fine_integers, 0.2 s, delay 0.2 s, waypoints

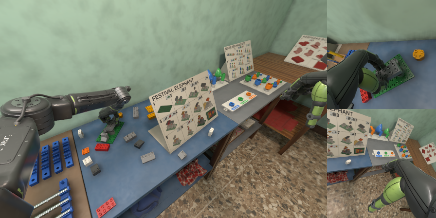R 452 -308 356, -1 0 -100, 100 1 -1, 96, tips 15 -12 123, 21 106 124, 4 106 125, -13 107 122, -28 104 102. L 566 376 69, 0 -1 -100, -3 -100 1, 27, tips 14 -27 124, 23 -68 125, 6 -68 125, -10 -43 56, -22 -42 51. Base. Camera 107 14 596, 75 13 -65, 17 -99 0
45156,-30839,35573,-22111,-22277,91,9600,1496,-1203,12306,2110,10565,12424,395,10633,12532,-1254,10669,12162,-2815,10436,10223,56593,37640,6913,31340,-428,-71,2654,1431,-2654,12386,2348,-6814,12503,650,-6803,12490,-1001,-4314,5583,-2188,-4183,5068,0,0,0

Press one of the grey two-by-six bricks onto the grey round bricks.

45113,-30781,35586,-22219,-22203,14,9600,1492,-1200,12307,2112,10562,12425,393,10631,12533,-1256,10666,12164,-2816,10434,10224,56684,37714,6306,31363,-451,-37,1153,1546,-4339,11893,2244,-6120,12324,586,-6096,12291,-1016,-4340,5572,-2152,-4183,5062,-32,50,-2
